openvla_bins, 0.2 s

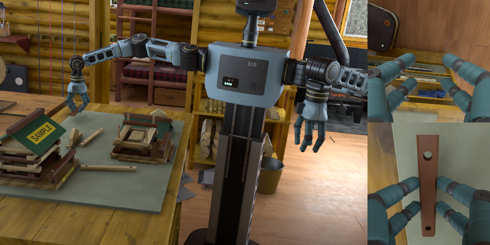R -506 -66 1762, -8 94 34, 99 10 -4, 18, tips 18 -18 130, 19 16 129, -19 16 129, -19 -18 130. L 360 63 1081, -8 94 34, 2 34 -94, 32, tips 19 24 131, 19 -24 131, -19 -24 131, -19 24 131. Base. Camera 629, 8 -94 -34

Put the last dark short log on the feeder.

152 127 98 130 101 118 6 128 129 128 128 126 128 128 126 128 128 131 127 128 128 128 128 128 128 73 128 128 128 128 128 128 128 128 128 128 128 128 128 128 128
